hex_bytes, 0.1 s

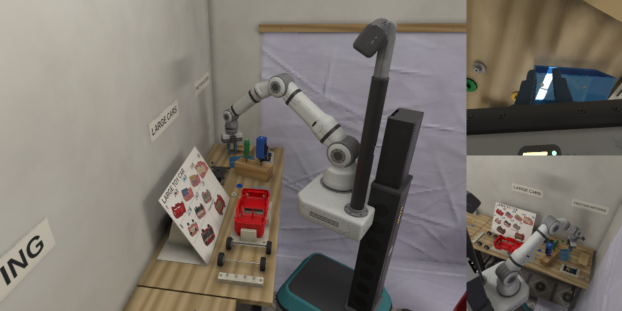R -22 812 1650, 1 100 0, 97 -1 26, 22. Camera 867, -1 45 89, 100 2 0

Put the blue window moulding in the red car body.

7F48048028017F2710CC0
